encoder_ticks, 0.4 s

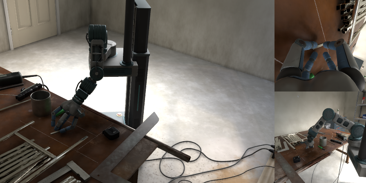R joints -68 -18 56 94 35 5 94, 354 629 30, 60 29 -75, 78 -41 47, 33, tips 0 -26 158, 26 0 157, 0 26 157, -26 0 157. Torso joints 535. Camera 235 1926 1002, -18 -84 -50, -98 17 7
1278,1844,2684,3121,2449,2101,3114,33,0,-26,158,26,0,157,0,26,157,-26,0,157,535

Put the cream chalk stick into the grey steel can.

1278,1845,2695,3113,2448,2098,3115,33,0,-26,158,26,0,158,0,27,158,-27,0,158,535
